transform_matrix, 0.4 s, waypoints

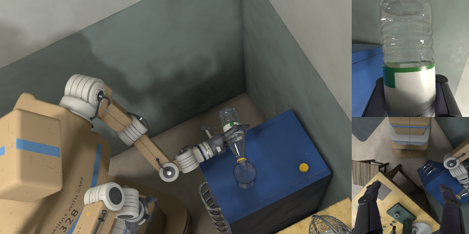R 284 13 338, 0 0 -100, 0 100 0, 126, tips 0 -74 146, 0 74 147. L 445 455 116, 67 74 -3, -5 8 100, 0, tips 0 9 143, 0 -2 137. Camera 685 -157 1810, -27 31 -91, 93 34 -15
right matrix: -1.000 -0.001 -0.003 0.284 -0.001 1.000 -0.002 0.013 0.003 -0.002 -1.000 0.338; gripper: 0.126; thumb: 0.000 -0.074 0.146; index: 0.000 0.074 0.147
left matrix: -0.741 -0.048 0.670 0.445 0.666 0.081 0.742 0.455 -0.090 0.996 -0.028 0.116; gripper: 0.000; thumb: 0.000 0.009 0.143; index: 0.000 -0.002 0.137

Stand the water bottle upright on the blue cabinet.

right matrix: -1.000 -0.001 -0.002 0.283 -0.001 1.000 -0.001 0.013 0.002 -0.001 -1.000 0.338
left matrix: -0.743 -0.006 0.669 0.445 0.669 0.019 0.743 0.455 -0.017 1.000 -0.010 0.125; thumb: 0.000 -0.011 0.133; index: 0.000 0.023 0.116
